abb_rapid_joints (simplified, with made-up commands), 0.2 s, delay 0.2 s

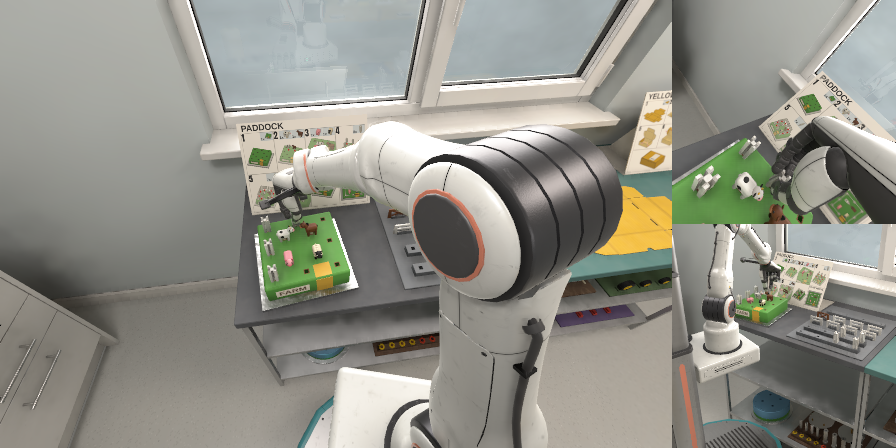R joints -34 15 112 3 17 -15, 558 374 127, 3 0 -100, 78 62 3, 11, tips 21 47 177, 34 77 178, 9 82 178, -15 61 80, -31 59 72. Torso joints 501. Base. Camera 18 169 744, 64 9 -76, 14 -99 0
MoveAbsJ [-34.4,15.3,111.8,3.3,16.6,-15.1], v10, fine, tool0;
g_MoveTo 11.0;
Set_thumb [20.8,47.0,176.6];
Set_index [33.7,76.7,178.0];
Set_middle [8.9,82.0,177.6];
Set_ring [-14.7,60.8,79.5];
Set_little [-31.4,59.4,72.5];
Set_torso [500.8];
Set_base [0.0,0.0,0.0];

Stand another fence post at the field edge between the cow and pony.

MoveAbsJ [-34.4,15.2,111.8,3.1,16.7,-15.0], v10, fine, tool0;
g_MoveTo 10.9;
Set_thumb [20.9,46.1,176.7];
Set_index [33.8,77.7,178.0];
Set_middle [9.0,83.1,177.6];
Set_ring [-14.2,60.6,79.9];
Set_little [-30.7,59.3,72.5];
Set_base [-0.1,-0.1,0.0];
